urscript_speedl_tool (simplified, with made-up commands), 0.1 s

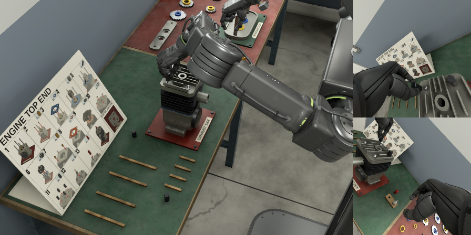R 187 882 1243, 0 100 0, -99 0 13, 15, tips 13 20 104, 13 59 105, 5 36 62, -8 34 55, -18 33 50. L -21 898 1023, 0 100 0, 100 0 6, 3, tips 13 -29 104, 14 -50 106, 6 -38 53, -9 -35 47, -18 -35 43. Base. Camera 1954, 0 73 68, 100 -1 0

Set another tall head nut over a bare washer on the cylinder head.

right: speedl(in_tool([0.000, 0.000, 0.000, 0.00, 0.00, 0.00]), a=5)
right: rq_move(210)
right: set_thumb([0.000, 0.000, 0.000])
right: set_index([0.000, 0.000, 0.000])
right: set_middle([0.000, 0.000, 0.000])
right: set_ring([0.000, 0.000, 0.000])
right: set_little([0.000, 0.000, 0.000])
left: speedl(in_tool([0.000, 0.000, 0.000, 0.00, 0.00, 0.00]), a=5)
left: rq_move(255)
left: set_thumb([0.000, 0.000, 0.000])
left: set_index([0.000, 0.000, 0.000])
left: set_middle([0.000, 0.000, 0.000])
left: set_ring([0.000, 0.000, 0.000])
left: set_little([0.000, 0.000, 0.000])
set_base([0.000, 0.000, 0.00])
